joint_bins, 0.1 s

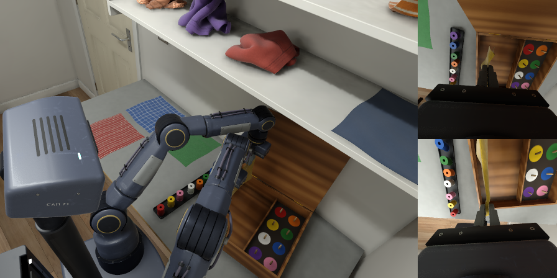R joints -51 48 -13 64 -6 83 18, 448 113 1039, 0 0 -100, 42 -91 0, 8. L joints -11 45 -2 49 -18 90 35, 603 184 1040, -1 -1 -100, 42 -91 0, 2. Torso joints 473. Base. Camera 61 -307 1835, 40 59 -70, 87 -48 10

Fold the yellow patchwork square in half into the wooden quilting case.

128 128 128 129 128 127 128 13 128 127 128 130 128 127 128 7 128 128 128 128
